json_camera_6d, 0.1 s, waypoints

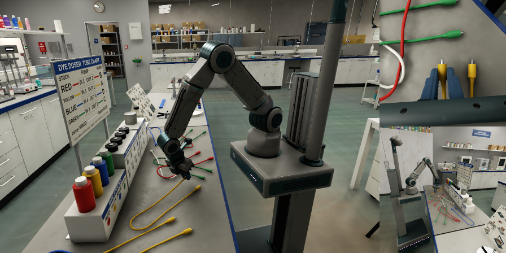R -15 218 980, 29 70 65, 81 19 -56, 14. Base. Camera 599, -3 -94 -35
{"arm": {"position": [-0.015, 0.218, 0.980], "rotation": [0.518, -0.687, 0.510, 0.805, 0.190, -0.562], "gripper": 0.014}, "base": [0.000, 0.000, 0.000]}

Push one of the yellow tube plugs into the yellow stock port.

{"arm": {"position": [-0.020, 0.123, 0.915], "rotation": [0.131, -0.738, 0.662, 0.987, 0.031, -0.161], "gripper": 0.000}, "base": [0.000, 0.000, 0.001]}
